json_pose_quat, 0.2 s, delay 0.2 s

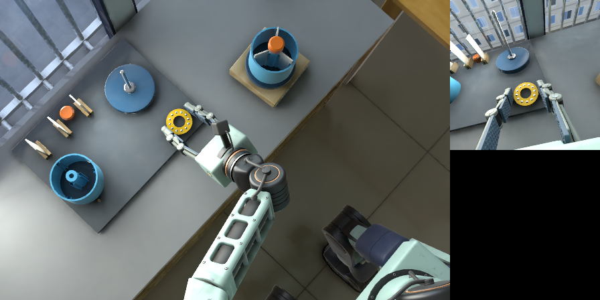R 568 -16 811, 79 -2 -61, -3 -100 0, 55. Base. Camera 339 154 2144, 9 -14 -99, -75 -66 2
{"arm": {"position": [0.568, -0.016, 0.811], "rotation": [0.006, 0.896, -0.014, 0.443], "gripper": 0.055}, "base": [0.000, 0.000, 0.000]}

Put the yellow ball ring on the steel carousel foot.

{"arm": {"position": [0.569, -0.014, 0.812], "rotation": [0.005, 0.896, -0.013, 0.444], "gripper": 0.045}}
